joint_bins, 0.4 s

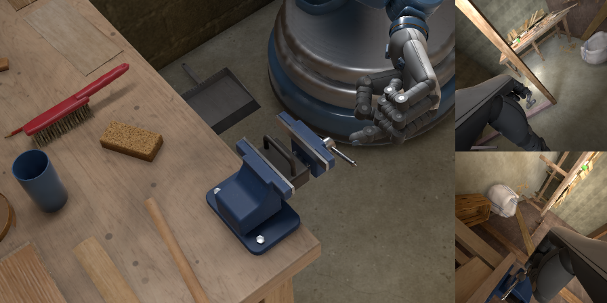R joints -5 42 -32 94 -50 -81 16, 528 -634 775, -6 -100 -7, 99 -4 -16, 0, tips 30 62 114, 24 68 177, 9 62 106, -14 57 94, -32 55 85. L joints 4 -6 -46 124 -28 -102 33, 502 -94 943, 0 0 -100, -100 0 0, 136, tips 21 16 175, 30 -148 177, 6 -149 178, -18 -150 173, -40 -147 146. Torso joints 492. Camera 951 -1136 1654, -51 30 -81, 64 76 -12

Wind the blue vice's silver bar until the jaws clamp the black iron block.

127 127 125 126 122 121 120 0 128 128 128 128 128 128 128 128 128 128 128 128 128 128 128 128 128 128 128 128 128 128 255 128 128 128 128 128 128 128 128 128 128 128 128 128 128 128 128
